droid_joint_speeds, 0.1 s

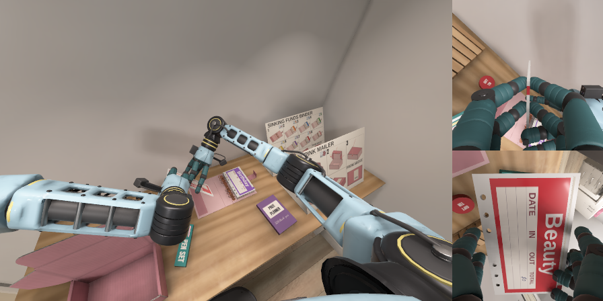R joints 61 19 -56 63 -74 95 49, 483 -14 1030, -44 63 -63, -84 -4 54, 112, tips 18 -66 131, 19 66 131, -19 66 131, -19 -66 131. L joints 101 21 -110 130 -143 96 76, 459 35 1087, 83 5 -56, 45 -64 62, 0, tips 18 8 130, 19 -6 131, -19 -6 131, -19 8 131. Torso joints 778. Base. Camera 133 -28 1484, 69 -24 -68, -33 -94 0

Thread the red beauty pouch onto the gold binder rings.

[0.00, 0.00, 0.00, 0.00, 0.00, 0.00, 0.00, 0.12, 0.000, 0.015, 0.005, 0.000, -0.024, 0.010, 0.000, -0.025, 0.010, 0.000, 0.020, 0.010, 0.00, 0.00, 0.00, 0.00, 0.00, 0.00, 0.00, 1.00, 0.000, 0.000, 0.000, 0.000, 0.000, 0.000, 0.000, 0.000, 0.000, 0.000, 0.000, 0.000, 0.000, 0.000, 0.000, 0.00]
